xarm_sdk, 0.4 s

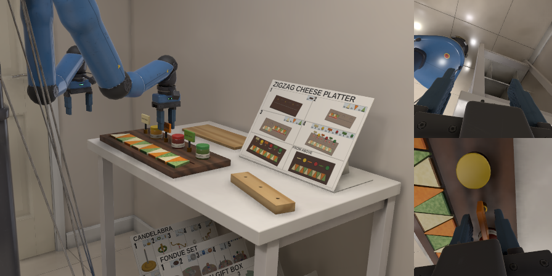R 490 110 82, 0 0 -100, 98 18 0, 36. L 252 462 92, 0 0 -100, 94 34 0, 85. Base. Camera -188 -1522 520, 45 86 -26, 89 -46 2
right.set_servo_cartesian([490.0, 109.9, 82.5, -180.0, -0.3, 100.2])
right.set_gripper_position(325)
left.set_servo_cartesian([251.7, 461.6, 91.6, -180.0, -0.2, 110.0])
left.set_gripper_position(767)
base.move(0.0, 0.0, 0.0)

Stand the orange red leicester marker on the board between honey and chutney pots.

right.set_servo_cartesian([486.5, 107.7, 111.8, -180.0, -0.2, 100.2])
right.set_gripper_position(542)
left.set_servo_cartesian([251.6, 461.5, 91.7, -180.0, -0.2, 110.0])
base.move(0.1, -0.1, 0.0)
